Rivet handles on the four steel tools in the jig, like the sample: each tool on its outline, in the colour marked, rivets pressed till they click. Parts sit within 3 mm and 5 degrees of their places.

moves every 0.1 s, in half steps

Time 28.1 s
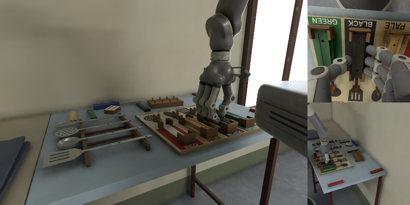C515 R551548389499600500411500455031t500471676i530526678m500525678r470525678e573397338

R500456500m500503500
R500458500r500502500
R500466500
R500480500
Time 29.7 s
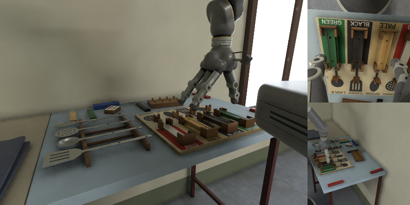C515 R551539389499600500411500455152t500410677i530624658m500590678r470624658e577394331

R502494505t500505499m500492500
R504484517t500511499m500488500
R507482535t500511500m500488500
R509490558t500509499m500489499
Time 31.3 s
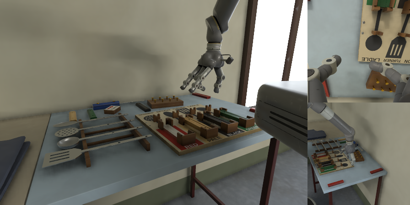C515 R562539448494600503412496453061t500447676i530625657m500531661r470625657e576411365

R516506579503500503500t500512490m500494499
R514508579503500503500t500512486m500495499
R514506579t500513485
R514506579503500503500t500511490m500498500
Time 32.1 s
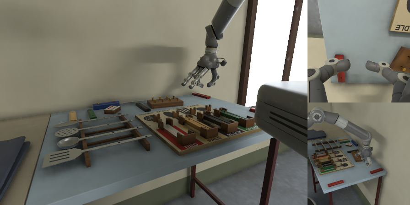C515 R568542483490599505412494452032t500470658i530625657m500525660r470625657e580434387

R516508578503500503500t500503500
R515514577504500501500
R511520569504500501500
R509528559
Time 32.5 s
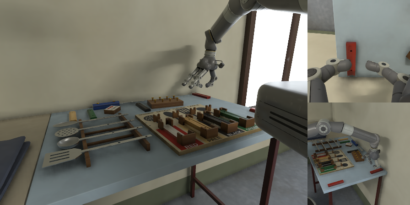C515 R571546499489599506412493452029t500472658i530625657m500525660r470625657e583454397

R509534549504500501500
R506536528
R504530512
R500514504
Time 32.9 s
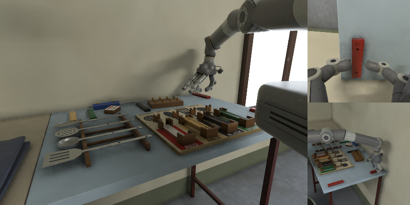C515 R572553504488599507413493452029t500473658i530625657m500525660r470625657e584470402

hold
hold
hold
R500514500
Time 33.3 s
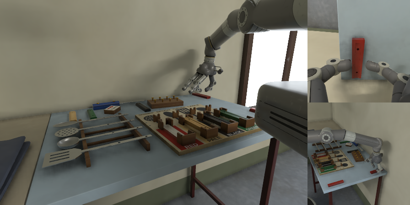C515 R572553504488599507413493452029t500473658i530625657m500525660r470625657e584471402

R500530500
R500532500
R500522500
hold
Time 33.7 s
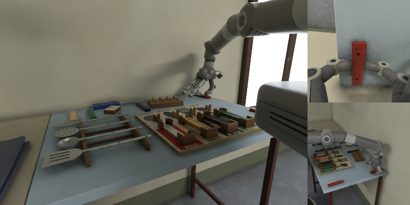C515 R572560504488599507413493452029t500473658i530625657m500525660r470625657e584473402

R500502500
R500500500
Rt500503500m500496500
Rt500504500m500495500
Rt500504500m500495500
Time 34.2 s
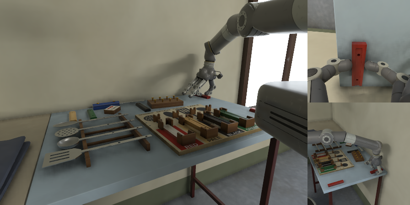C515 R572560504488599507412493452024t500474658i530625657m500522660r470625657e584473402

Rt500504500m500495500
Rt500500499i500499501m500498499r500499501
Rt500501498i500495505m500495497r500495504
R500498500i500493506r500493506
R499480497t500503499i500493506m500495498r500492506
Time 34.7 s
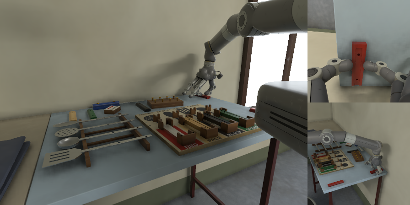C515 R572559504488599507413493452022t500475657i530621660m500520660r470621660e584473402

R498458495i500494505r500492506
R491452479t500504499i500493506m500494498r500492506
R485458462t500505498i500493505m500493497r500492505
R480460453i500495503m500492497r500492505
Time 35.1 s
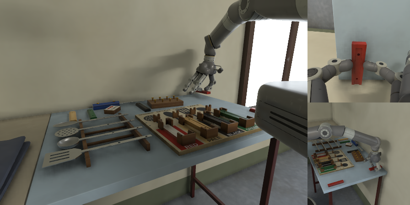C515 R570551500488599508413493452021t500475658i530612667m500520660r470611667e583458399

R476470441t500506498i500497502r500492505
R471486426r500492505
R466492413498502499500i500502499r500492504e477410450
R462496407r500492504e476418447
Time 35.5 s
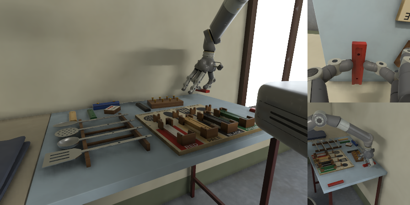C515 R564546484488599508412493453021t500476658i530606672m500520660r470601673e580437389

R462498405e480426447
R463500404t500505497r500496502e484434448
R461498403e485440447
R460498405497502501500e485448447
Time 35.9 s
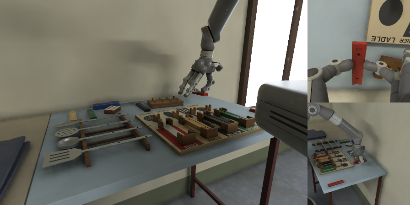C515 R555546463488599508412494453021t500476658i530608670m500520660r470596676e576422377

R462498405
R462498405498500499500
R462498405
R460498405
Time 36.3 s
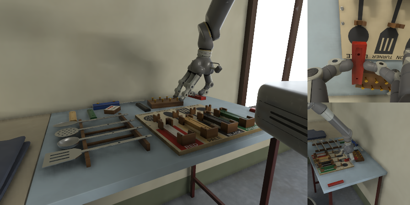C515 R546546442488599508412493454021t500476658i530608670m500520660r470595676e573411365

R460498406498502499500
R462498407
R462498405
R462498405
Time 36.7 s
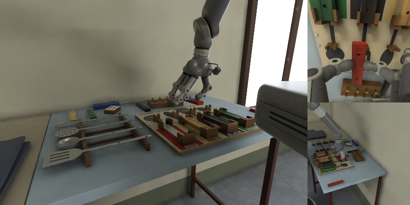C515 R538545420489599508411494455021t500476658i530608670m500520660r470595676e570404353

R460498405
R460498405e485478447
R462498405499502502500
R462498407
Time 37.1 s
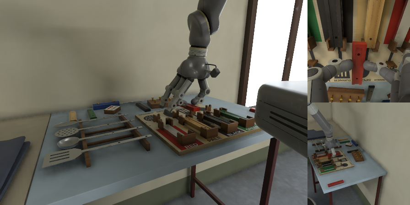C515 R529545399488599508411493455021t500476658i530608670m500520660r470595676e568399341

R462496407
R460498406498500499500
R462500405
R463504408
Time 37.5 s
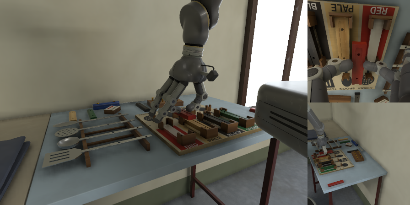C515 R520545378488599508411493456021t500476658i530608670m500520660r470595676e567396330

R469510425
R479518451
R489518474
hold
